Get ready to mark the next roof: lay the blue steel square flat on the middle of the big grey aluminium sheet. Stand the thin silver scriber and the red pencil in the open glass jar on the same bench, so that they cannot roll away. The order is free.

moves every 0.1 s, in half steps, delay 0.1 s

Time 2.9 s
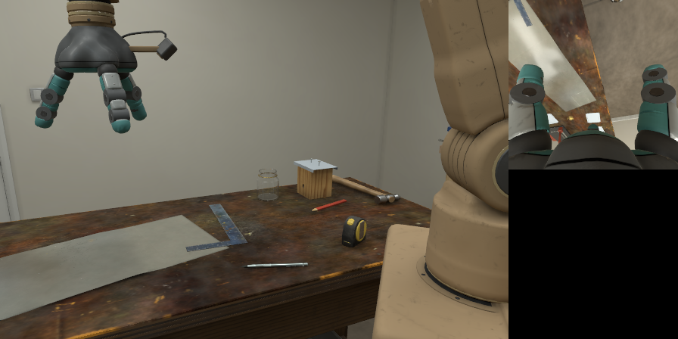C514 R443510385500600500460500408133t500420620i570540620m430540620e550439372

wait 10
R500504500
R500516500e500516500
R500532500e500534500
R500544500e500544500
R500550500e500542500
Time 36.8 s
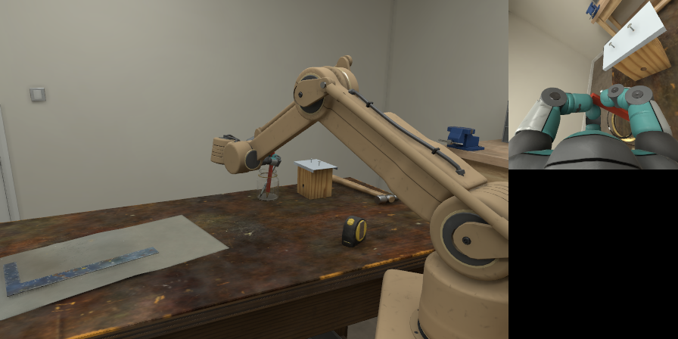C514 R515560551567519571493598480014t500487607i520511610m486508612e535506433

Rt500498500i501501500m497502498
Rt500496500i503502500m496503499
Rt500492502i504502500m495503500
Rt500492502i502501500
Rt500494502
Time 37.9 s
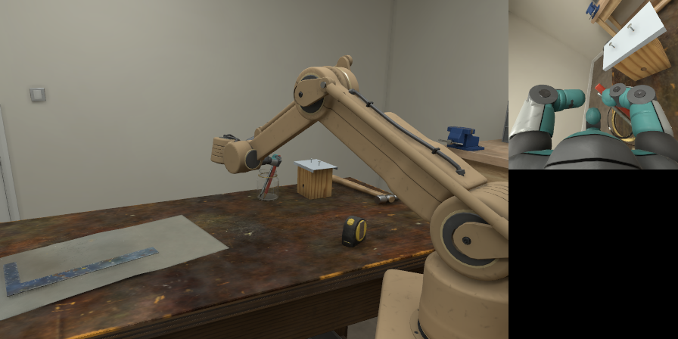C514 R515560551567519571493598480027t500477609i521512610m479512610e535505433

R468456464t500494501i504502500m495503500
R462448458t500491500i507504500m493504500
R458442454t500490501i509505501m492505501
R458442454
R466452460i504502500
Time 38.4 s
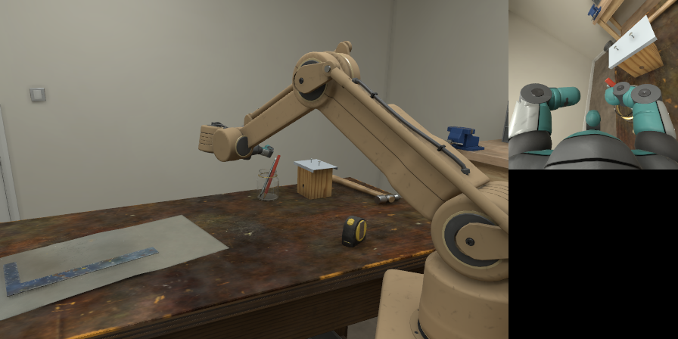C514 R507549541567519571493598480041t500469610i526515610m474515610e533498426

R474464473
R487480487
R498494496
hold
hold
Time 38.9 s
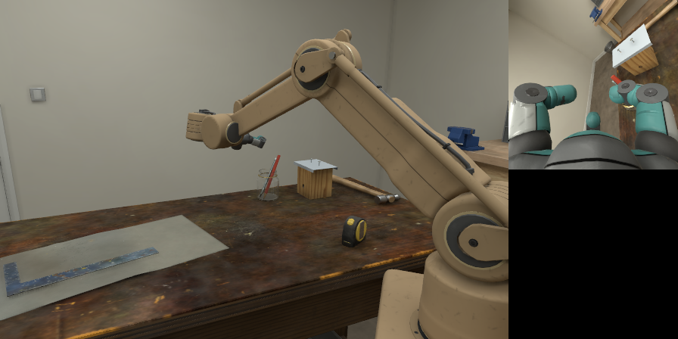C514 R501541535567519571493598480049t500465611i530517610m470517611e532494422

hold
R500500500
hold
hold
hold
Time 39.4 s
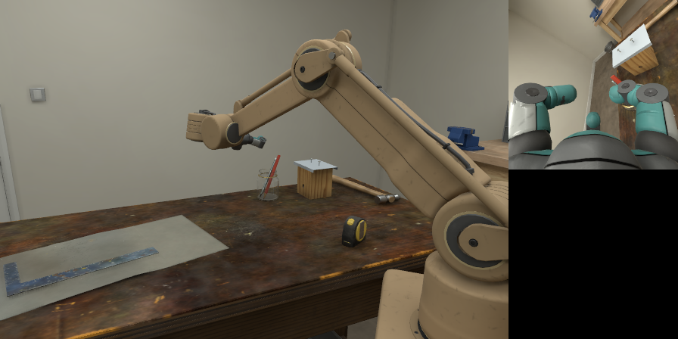C514 R501541535567519571493598480049t500465611i530517610m470517611e532494422

hold
hold
hold
hold
hold
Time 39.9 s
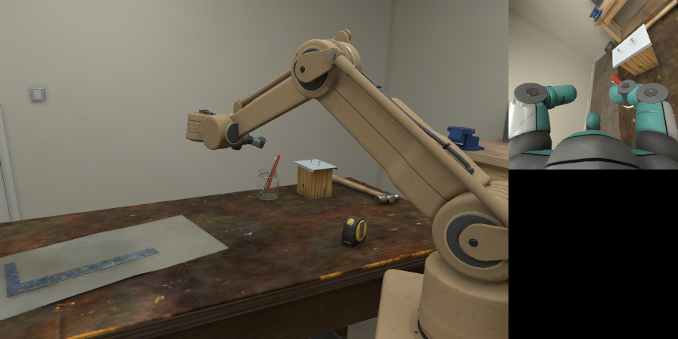C514 R501541535567519571493598480049t500465611i530517610m470517611e532494422

done
